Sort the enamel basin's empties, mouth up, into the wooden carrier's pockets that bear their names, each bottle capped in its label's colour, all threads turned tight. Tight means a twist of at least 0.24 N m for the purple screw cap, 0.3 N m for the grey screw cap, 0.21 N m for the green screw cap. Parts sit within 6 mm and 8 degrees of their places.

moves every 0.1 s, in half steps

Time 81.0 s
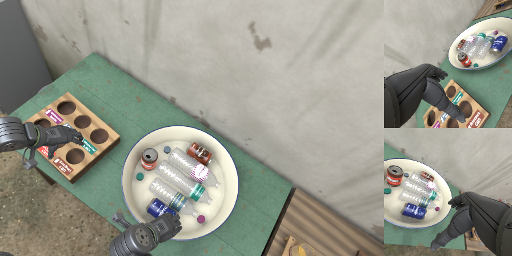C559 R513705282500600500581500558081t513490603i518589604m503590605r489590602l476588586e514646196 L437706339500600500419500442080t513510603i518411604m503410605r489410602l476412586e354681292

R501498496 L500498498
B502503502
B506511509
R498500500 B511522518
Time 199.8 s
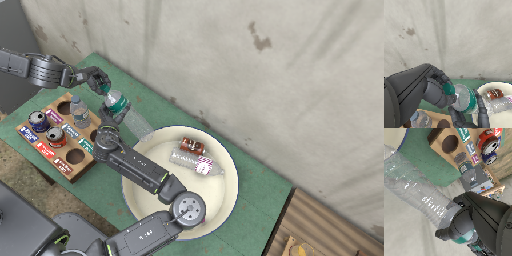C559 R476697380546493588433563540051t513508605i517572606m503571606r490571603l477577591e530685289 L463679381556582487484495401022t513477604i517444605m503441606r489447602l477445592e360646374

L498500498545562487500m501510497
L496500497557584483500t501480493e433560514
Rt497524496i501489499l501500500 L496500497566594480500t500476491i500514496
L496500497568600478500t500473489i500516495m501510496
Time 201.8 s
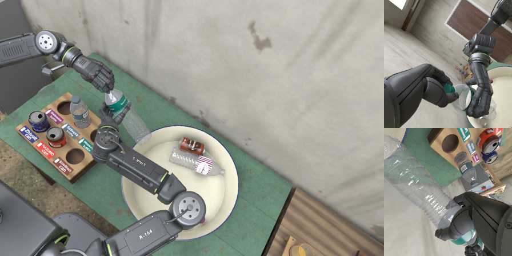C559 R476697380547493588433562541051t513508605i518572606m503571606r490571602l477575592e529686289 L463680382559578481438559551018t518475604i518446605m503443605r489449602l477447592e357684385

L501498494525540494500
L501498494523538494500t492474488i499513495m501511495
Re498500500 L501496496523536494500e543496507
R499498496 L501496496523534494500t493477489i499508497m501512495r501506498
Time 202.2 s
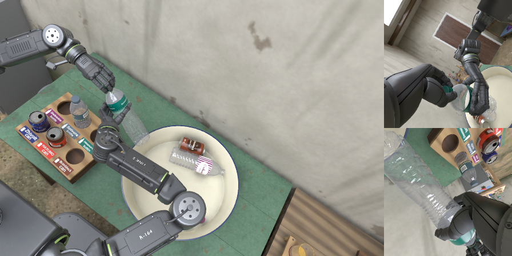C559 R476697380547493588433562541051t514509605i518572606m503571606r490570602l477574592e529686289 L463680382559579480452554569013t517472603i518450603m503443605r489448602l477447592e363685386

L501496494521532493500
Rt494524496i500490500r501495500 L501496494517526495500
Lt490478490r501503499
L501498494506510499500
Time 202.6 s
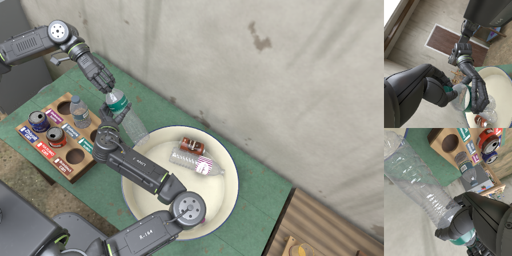C559 R476697380547493588433562541051t514508605i517572606m503571606r490570603l477574592e529686289 L463680382559578480463548580012t519472603i517450603m504443605r489450602l477447592e368684387

Lt498474489i500513496m500511497r501504499l500503500
hold
hold
Lt498475488i498514495m501513496l500502500
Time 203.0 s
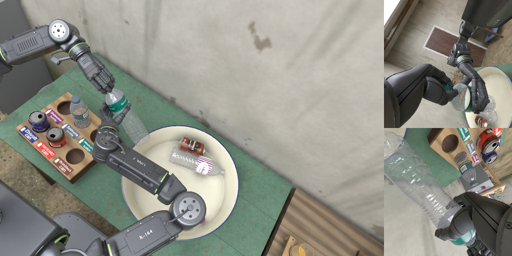C559 R476697380547493588433562541050t514508605i517572606m503571606r490570603l477574592e530686289 L463680382558579480465547581010t522470603i519450604m503444606r489452602l477450592e368684387

Lt497480491i498510496m501510497r501501499l500499500
Lt493497499i499498500m500500499r500491501l499491501
L499498496t491524505i501481502m500487501r500483501l500486501
Lt492530505i501479502m500487501r500481501l501484500
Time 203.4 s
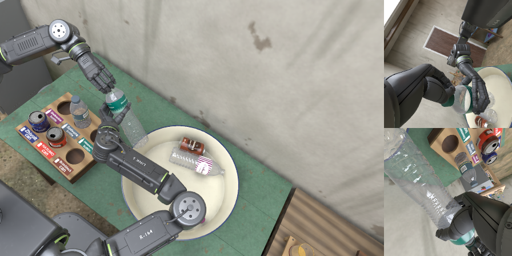C559 R476697380547493588433563540050t512509605i518572606m504571606r490571603l477574592e529685289 L463680381558579479465547581007t518465601i517447604m503444605r489444602l476442593e368684387

Lt493530503m500487501r500488500l501488499
Rt498523496r500495499 Lt494523500m500493500
Lt495515499
Lt499501500
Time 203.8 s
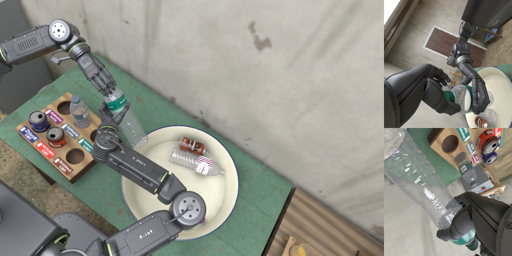C559 R476697380546493588433563540050t510509604i518571606m504571606r490572603l477575592e529685289 L463680381558579479465547581052t511497604i518432606m503432605r489432602l477430592e368684387

Rt500523497i500491500 Lt502494501
Lt502492501
hold
hold
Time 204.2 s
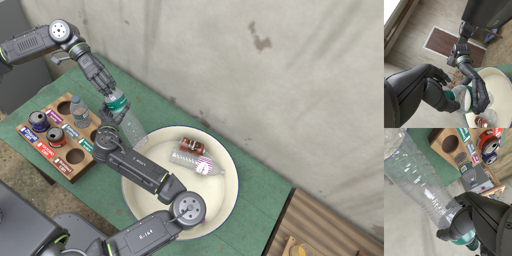C559 R476697380546493588433563540050t511509605i518571606m504571606r490572602l477575592e529685289 L463680381558579479465547581046t512490605i518432606m503432605r489432602l477430592e368684387

Rt501523496l499500500
hold
Lm500501500r500501500
L500498498493498505500t500497500i500502500l500501500
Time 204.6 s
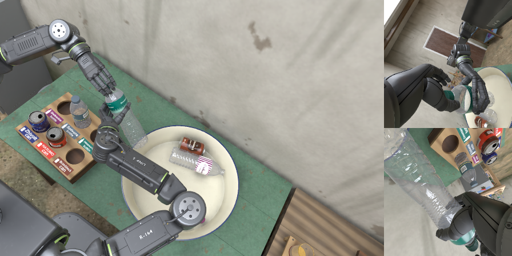C559 R476697380546493588433563540050t512509604i518571606m504571606r490571602l477574592e530685289 L463680381558579479465547581045t512490605i518432606m503432605r489432602l477430592e368684387

L502496502482492511500t501486498i500507499m500504499
L503496505473488518500t500496500i500502500m500502500
L505494505466486521500t500502500i500499500m500499500
L505494507464484523500t499505500m500499500e508494499
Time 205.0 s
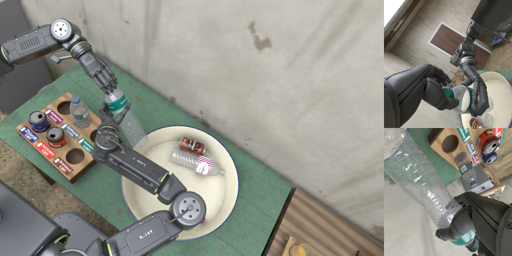C559 R476697380546493588433563540050t513509604i518571606m504571605r490571602l477574592e530685289 L463679382552580471456554572039t513486605i518434605m503434605r489433602l477431592e369684387

Re500496500 L505494507464484525500m500499500
Rt500523497i499491500r500495500 L503496507466480523500t500501500
L501496504473476520500
L501498504477472517500
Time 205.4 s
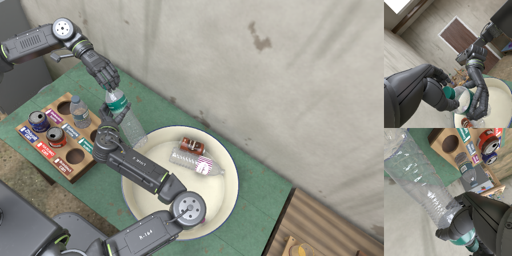C559 R476697380546493588433563540050t513509604i517572606m504571605r490571603l477574592e530685289 L464679383546580463443559557042t512488604i518434605m503433605r489433602l477431592e369682387

L501498504479470515500e482510499
L501498504482470513500
L501500504482468513500
L499500504482468513500
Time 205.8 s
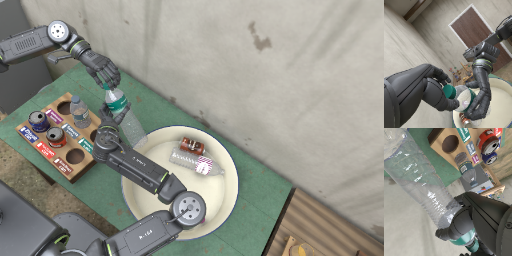C559 R476697380546493588433563540050t513509605i517572606m504571605r489571603l477574592e530685289 L464679384546580462430559541042t512488604i518434605m503433605r489433602l477431592e365683387

L500500502481468515500
L498500502481468515500
Rl501500500 L500500502483468516500
L497500504484468514500
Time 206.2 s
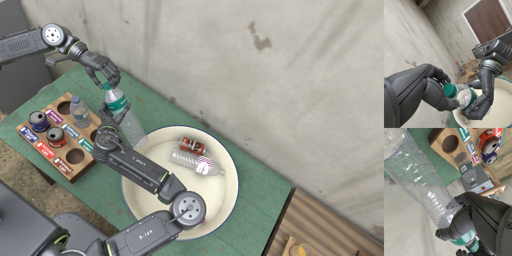C559 R476697380546493588433563540050t513509605i517572606m504571605r489571603l477574592e530685289 L464679385546580462420556522042t512488604i518434605m503433605r489433602l477431592e361682386

L498502502484470514500
L498500502486474510500
hold
L500498498495492503500
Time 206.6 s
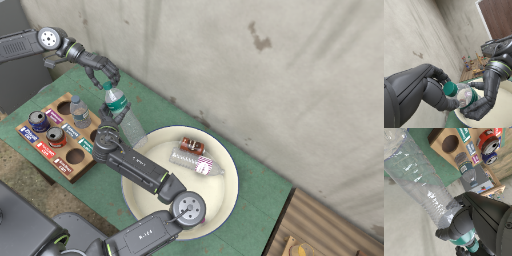C559 R476697380546493588433563540050t513509605i517572606m504571605r489571603l478574592e530685289 L464679385546580462415553508042t512488604i518434605m503433605r489433602l477431592e357680385

hold
L500498498
hold
Lt500499500i500501500r500501500
L501498496t500496500i500502500m500501500r500502500l500502500
L505498495t501485497i500508499m500504499r500505500l500506500
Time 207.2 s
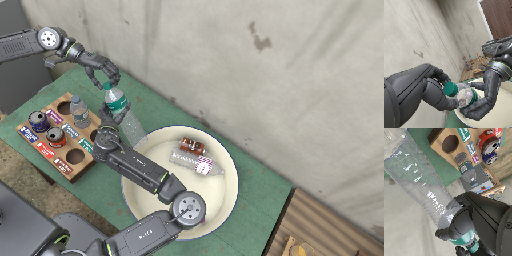C559 R476697380546493588433563540050t513509605i517572606m504571605r489571603l478574592e530685289 L464679386546580462415552507040t512487605i518434605m503434605r489434602l477432592e357680385

L505496493t500495500i500505500m500505500r500505500l500505500
Lt500497500i500505500m500504500r500505500l500505500
Lt500504501i500499501m500504501r500506500l500505500
Li500498500m500504500r500506500l500505500
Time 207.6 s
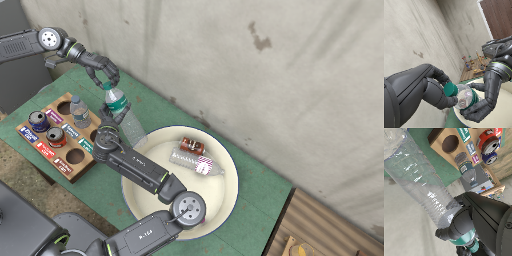C559 R476697380546493588433563540050t513509605i517572606m503571605r489571603l478574592e530685289 L464679385546580462415552507029t513481604i518440605m503439605r489440602l477439592e358679385

Lm500505500r500506500l500505500
Lm500505500r500506500l500505500
L500500498m500505500r500506500l500505500
Lt500493499i500503499m500501499r500499500l501500500
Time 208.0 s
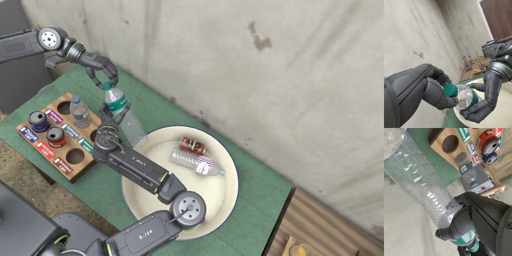C559 R476697380546493588433563540050t513509605i517572606m504571605r489571603l478574592e530685289 L465679385546580462415552507030t513483604i518438605m503444606r489448603l476445592e358679385

Lt501483496i500508498m500503498l500499500
Lt501485497i500507499
L501498496505508497500i500506499m500506498r500500499
L501498496514522490500t501485497i499508499m500508498r500501500l500501500
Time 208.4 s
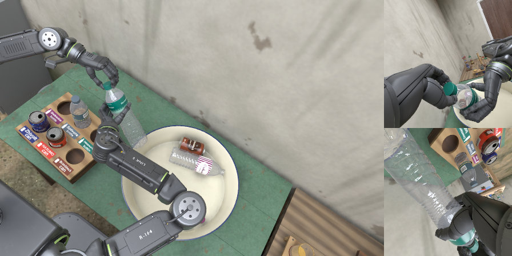C559 R476697380546493588433563540050t513509605i517572606m503571605r489571603l478574592e530685289 L465679385546580462415552508024t513479604i518441605m503443605r489446602l477444592e358680385

L501498496521534485500t501482495i499510498m501509497
L501498496523542481500t501480494i499510498
L500500498523542479500t501479493i500512497m501509497r500502500l500502500
L501500496523542479500t499479493i500513497
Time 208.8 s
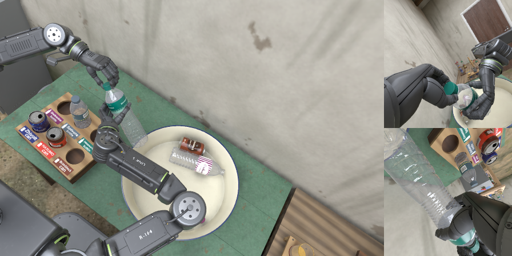C559 R476697380546492588433563540050t513509605i517572606m503571605r489571603l478574592e530685289 L465679385546581462423557529023t516478604i517441605m503444605r489447602l477446592e363683386

L501498496523540479500t498476491i500515496m500509497
L501498496523540481500t496473490i500516495m500510497e544506503
L501498496521538483500t495471488i500518494
L500498498519534485500
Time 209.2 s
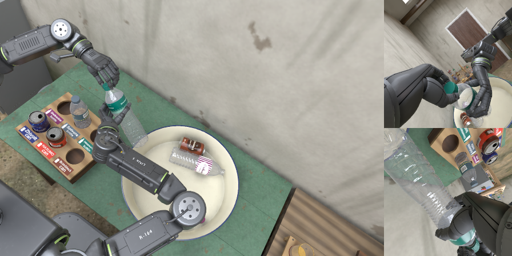C559 R476697379547492588434563541050t513509605i517572606m503571606r489571603l478574592e529685289 L465679385546580462437560550021t519477604i517441605m502446605r489448602l477447592e369685387

L500498498519532485500t493472488i500519494m502509496
L499498496518530487500t491472488
L499498496514524488500
L499498496509516493500
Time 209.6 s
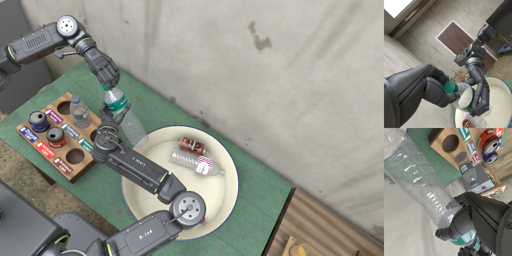C559 R476697380547492588434563541050t513509605i517572606m503571606r489571603l478575592e529685289 L465679385546580462451559564020t520477604i517441605m503447605r489448602l477447592e374685387

Lt489472488
Lt488472488
hold
Lt486472487
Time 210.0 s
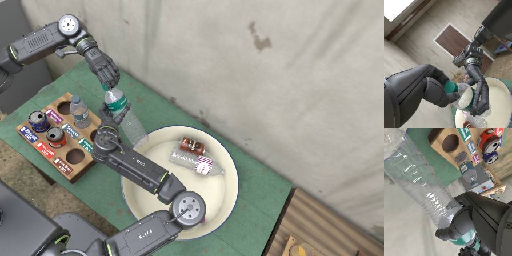C559 R476697380547492588434563541050t513509605i517572606m503571606r489571603l478575592e529685289 L465679385546580462453558566020t520477604i517441605m503447605r489448602l477447592e376685387

Rt499523496m500492498r501495499l499500500 Lt488473488m501508497
Lt494487496i501509498m501504498
Lt501500500i500499500m500501500
Lt500501500m500499500r500499500l500499500
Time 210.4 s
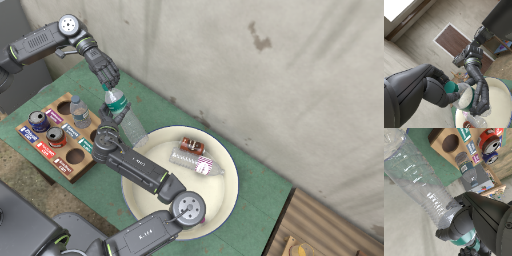C559 R476697380547492588434563541050t513509604i517571606m503571605r490570602l477574592e529685289 L465679385546580462453558566022t522478604i517440605m503446605r489448602l477447592e376685387

Lt498502500i500499500m500498500r500498500l500498500
Lt498502500i500498500m500497500r500497500l500497500
Lt498503500i500497500m500496500r500496500l500496500
Lt495510500i500491500m501488500r500487500l500488500
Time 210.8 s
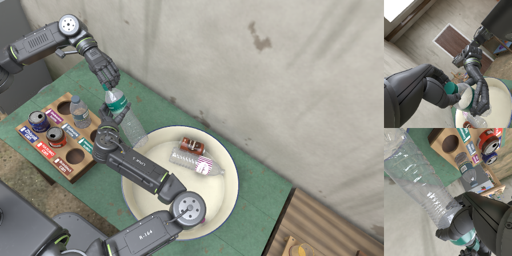C559 R476697380546492588434563540050t513509604i517571606m503571605r490571602l477574592e529685289 L465679385546580462454558567028t521481604i517437605m502443605r489445602l476444592e376685387

Lt494510500m501488500r500486500l500488500
Lt495507500i501495500m501492500l501490500
Lt496502500i501500500l501495500
hold
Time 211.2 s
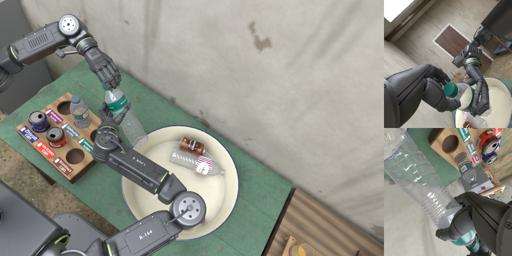C559 R476697380546493588433563540050t513509604i517571606m503571605r490571602l477574592e530685289 L465679385546580462454558567046t514490604i518431605m503432605r489431602l477430592e376685387

hold
Li500501500
hold
Rm500492499l501501500
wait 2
Rr501495500l499499500 L487480504500492498500
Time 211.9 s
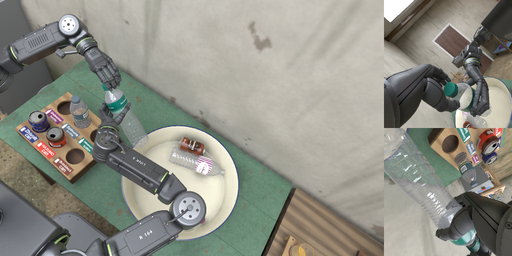C559 R476697380546493588433563540050t512509604i517572606m503571605r490571602l478575592e530685289 L465679385546580462454558567045t513489604i518432605m503432605r489431602l477430592e376685387

R498498500 L476460512501482496500
R488500512503494507500 L469446517503468494500
R476500525506486513500 L465442517503460492500e426478492
R464502525508478524500l500499500 L464442509503454492500
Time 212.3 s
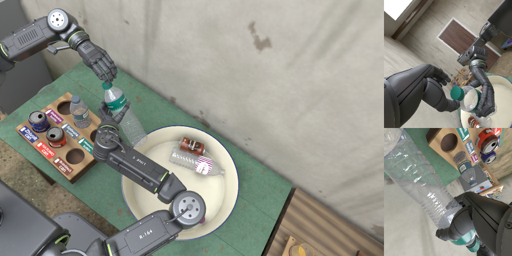C559 R475697381545493589431561539050t512509604i517572606m503571605r490571602l477574592e529686290 L461673388552580469447559561045t513489604i518432605m503432605r489431602l477430592e369683387

R455504515511472530500 L464442500503452492500
R451506504513468532500 L460440494503450494500
R448504498513466534500 L457438487503450496500
R444502495513464534500 L454434483503450496500
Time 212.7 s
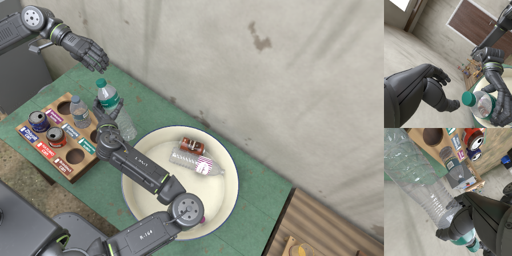C559 R467698384532493595417547531050t512509604i517572606m503571605r490571602l477573592e529692289 L456664389560578485434559547045t513489604i518432605m503432605r489431602l477430592e356679384

R442500495513464534500 L451428480503450496500
R440496495513464534500 L449420480504450499500
R438494496513464534500 L446414481504452501500
R442506497513464534500 L450416484504460501500e456452471
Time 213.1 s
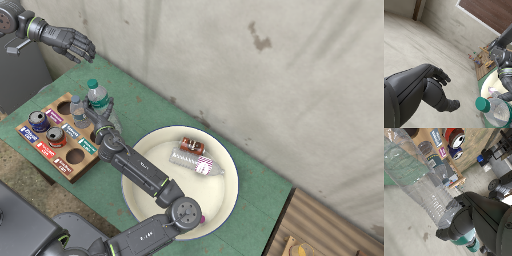C559 R458698384515492599406529517050t512509604i517572606m503571605r490571602l477573592e528700289 L448653387562578503425559529045t513489604i518432605m503432605r489431602l477430592e344673380

R448524498513464534500 L455424487502472500500e471458477
R464556496511468530500 L469446489
R478584497510472526500
R490594496507482517500
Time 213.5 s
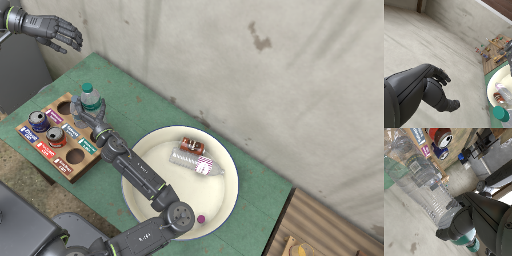C559 R450704384499487599401512501050t512509604i517572606m503571605r490571602l477573592e525713287 L442643386561578511422559520045t513489604i518432605m503432605r489431602l477430592e340668377

R497588495t501523497m501492499r500495500l500499500
R499562496
hold
hold
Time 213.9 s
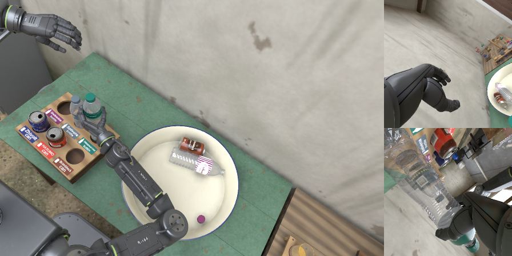C559 R450715384496485599400508497050t513509605i517572606m503571605r490571603l477572592e522723284 L442643386561578511422559520045t513489604i518432605m503432605r489431602l477430592e340667376

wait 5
L503498496
hold
hold
hold
hold
R501508496500500498500
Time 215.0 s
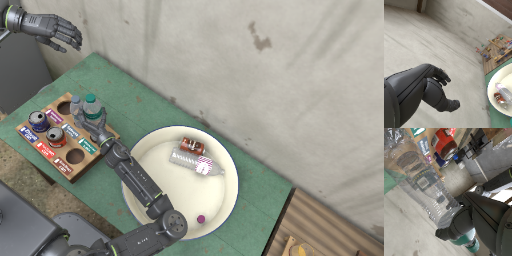C559 R450716384496485599400508497050t513509605i517572606m503571605r490571603l477572592e522724284 L443643386561578511422559520045t513489604i518432605m503432605r489431602l477430592e341667377

R501520494
R503534494502500498500
R501544496
R500552498
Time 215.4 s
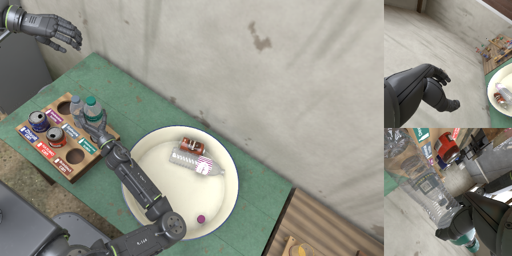C559 R450720383496484599400509497050t513509605i517572606m503571605r490571603l477572592e521726282 L443643386561578511422559520045t513489604i518432605m503432605r489431602l477430592e341667377

R500558498t499523496l499499500
R500556498
R501550496
R501536496
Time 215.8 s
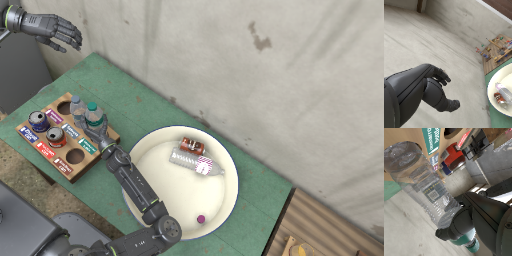C559 R450728383496484599400509497050t513509604i517572606m503571605r490571603l476572591e518732280 L443643386561578511422559520045t513489604i518432605m503432605r489431602l477430592e341667377

R501524496
R500512498
hold
R500502498
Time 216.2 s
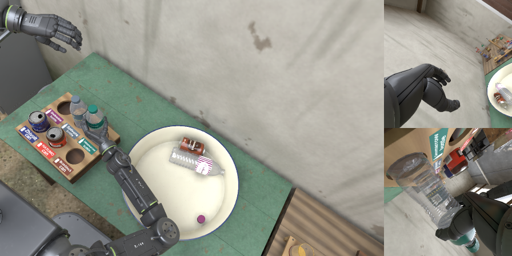C559 R450731383496484599400509497050t513509604i517572606m503571605r490571603l476572591e517734279 L443643386561578511422559520045t513489604i518432605m503432605r489431602l477430592e341667377

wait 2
Rt499512499i500495500m500496500r500497500l501500500
Rt501500500i501500500m500499500r501500500l500499500
R501500496t500499500i500501500m500501500r500501500l500501500
Rt500499500i500501500m500502500r500502500l500502500
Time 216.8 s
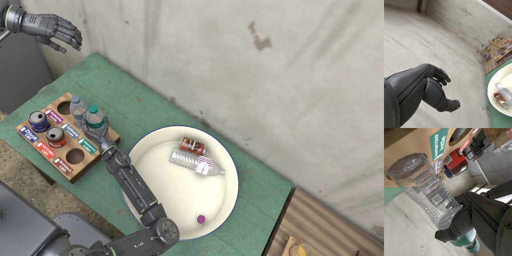C559 R450732383496484599400509497055t512505604i517573606m503572605r490572603l476573591e517734279 L443643386561578511422559520045t513489604i518432605m503432605r489431602l477430592e341667377

Ri500502500m500502500r500503500l500503500
Rt500499500i500502500m500503500r500503500l500501500
Rt500492500i500509500m500508500r500508500l500508497
Rt501485499i500513499m501512500r500513500l500511495
Rt501486498i501514497
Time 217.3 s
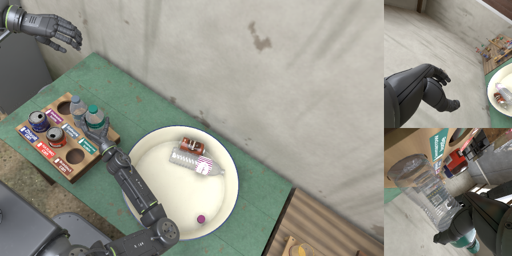C559 R450732383496484599400509497073t512497604i517584606m503581606r489581603l476582589e517734279 L443643386561578511422559520045t513489604i518432605m503432605r489431602l477430592e341667377

Rt500494499i500506498r500506499
Rt500500501i500499500
Ri500496502
R500500498
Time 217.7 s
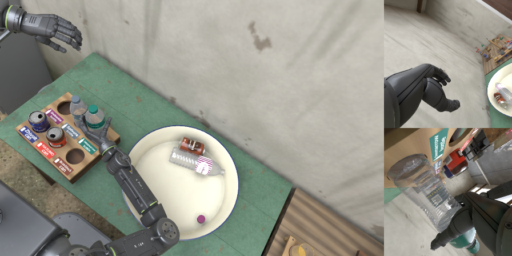C559 R450732383496484599400509497081t513491604i517588604m504586605r489587602l476586586e517734279 L443643386561578511422559520045t513489604i518432605m503432605r489431602l477430592e341667377

hold
R501502496
R501502496t500501500
R501502496
